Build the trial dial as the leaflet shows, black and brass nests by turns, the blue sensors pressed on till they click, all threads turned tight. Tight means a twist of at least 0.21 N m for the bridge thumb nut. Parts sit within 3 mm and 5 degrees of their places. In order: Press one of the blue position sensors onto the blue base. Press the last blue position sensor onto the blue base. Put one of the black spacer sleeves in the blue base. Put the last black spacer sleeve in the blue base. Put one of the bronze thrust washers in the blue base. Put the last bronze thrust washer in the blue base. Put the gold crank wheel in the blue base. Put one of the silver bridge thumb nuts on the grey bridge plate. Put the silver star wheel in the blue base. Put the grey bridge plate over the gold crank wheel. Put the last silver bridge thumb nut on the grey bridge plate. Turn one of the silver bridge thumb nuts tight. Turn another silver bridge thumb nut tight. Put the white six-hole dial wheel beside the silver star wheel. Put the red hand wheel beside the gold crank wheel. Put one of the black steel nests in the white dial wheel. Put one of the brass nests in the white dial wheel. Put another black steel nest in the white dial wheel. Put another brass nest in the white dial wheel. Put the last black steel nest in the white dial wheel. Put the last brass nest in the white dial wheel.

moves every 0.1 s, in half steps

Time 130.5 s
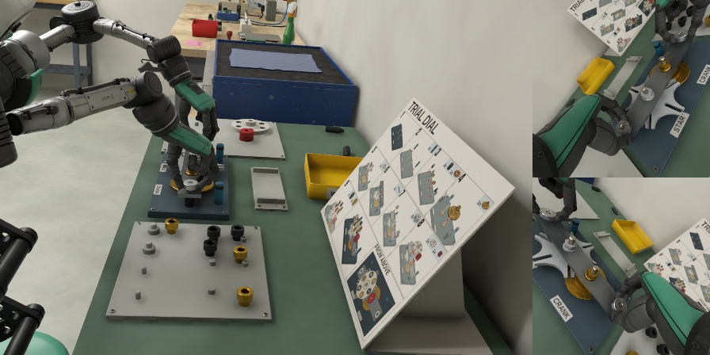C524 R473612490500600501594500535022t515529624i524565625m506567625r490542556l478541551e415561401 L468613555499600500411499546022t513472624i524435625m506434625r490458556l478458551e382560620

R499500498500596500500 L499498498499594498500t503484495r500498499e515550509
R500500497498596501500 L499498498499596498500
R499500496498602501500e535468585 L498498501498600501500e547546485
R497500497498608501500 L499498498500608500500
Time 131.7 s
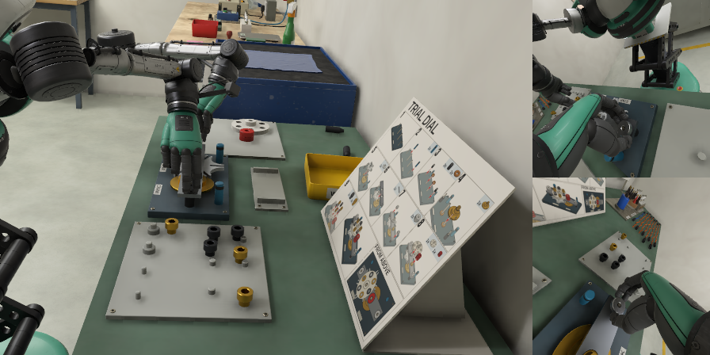C524 R473611490501600500517500401027t516525625i524568626m506568625r490542556l478541551e426547444 L468613555499600499561501579028t515476625i524433625m506432625r490457556l478458551e410573601

R497498500502398499500 L498500501503398500500i500497500
R497498500503388500500m500501500 L496498501500388500500r500501501l500501501
R498500501500388500500i500501500r500499502l500499501 L497498500500386500500t500501500r500501502l500500503e418492567
R500500500500390500500t499500500r500498503l501497503 L499498498500386500500t501500501i500499500r500502506l501502505
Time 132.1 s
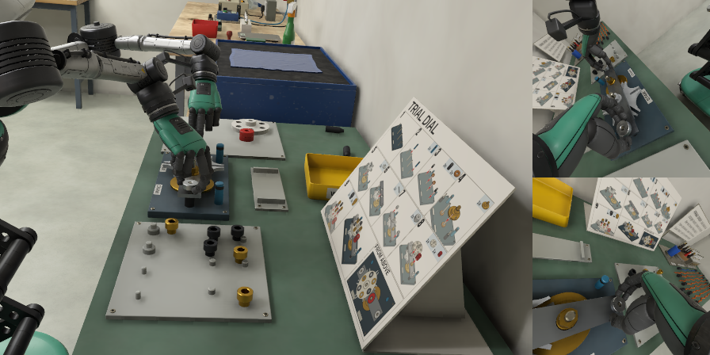C524 R473612490500600500587500451032t517523624i524570626m506570625r490541557l478541552e421545427 L468613555498600501477499597033t514477624i524430625m506429625r490458558l478459553e395572616

R499498498502392499500i499501500r500499506l501498505 L499500498499392498500r500501504l500501503
R499496498503398500500r500500504l500499503e468532407 L499498498500398497500r500503504l501502504e446482526
R499498498503402500500t499500500r500500502l500500502 L499498498500402497500r500502504
R500500500503404500500r500500502l500500502 L500498497500402497500l501501503
